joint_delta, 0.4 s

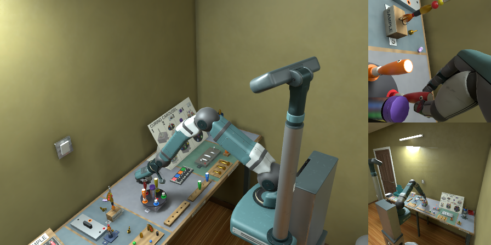R joints -8 49 97 -9 -37, 700 87 128, 25 -33 -91, 79 61 0, 6, tips 16 31 125, 15 61 126, 7 44 65. Torso joints 718. Base. Camera -366 1064 1317, 54 -67 -51, -79 -61 -4

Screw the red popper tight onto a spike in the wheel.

R496505520447431494t501506499i501494498m500500501 B500500500
